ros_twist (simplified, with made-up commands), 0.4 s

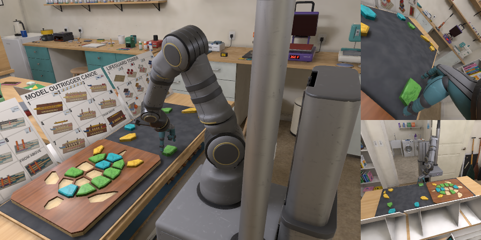R 351 -183 50, 0 0 -100, -5 -100 0, 53, tips 12 -5 105, 12 84 106, 5 37 62. Base. Camera -135 579 589, 44 -79 -44, -88 -47 -4

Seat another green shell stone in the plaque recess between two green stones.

twist: {linear: {x: 0.002, y: 0.002, z: -0.003}, angular: {x: 0.00, y: 0.00, z: 0.00}}
gripper: {position: 0.052}
thumb: {thumb_x: 0.000, thumb_y: 0.000, thumb_z: 0.000}
index: {index_x: 0.000, index_y: 0.000, index_z: 0.000}
middle: {middle_x: 0.000, middle_y: 0.000, middle_z: 0.000}
cmd_vel: {linear: {x: 0.000, y: 0.000}, angular: {z: 0.000}}
